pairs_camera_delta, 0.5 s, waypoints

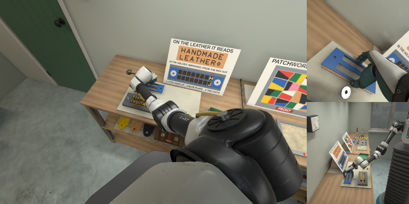R -33 -121 947, 0 58 82, 29 -78 55, 66, tips 15 7 124, 23 87 125, 6 87 125, -10 40 62, -21 39 56. Base. Head -38 55. Camera 739, 0 -57 -82

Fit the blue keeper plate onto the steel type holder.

position x=+1 y=-15 z=+14 rotation rx=+0.2 ry=-6.6 rz=-9.8 grip=-15 thumb thumb_x=+0 thumb_y=+2 thumb_z=+0 index index_x=+0 index_y=-1 index_z=+0 middle middle_x=+1 middle_y=+0 middle_z=+0 ring ring_x=+0 ring_y=+0 ring_z=-1 little little_x=+0 little_y=+0 little_z=+0 | base forward=+0 left=+0 turn_left=+0.0 | head pan=+0.2 tilt=+0.0
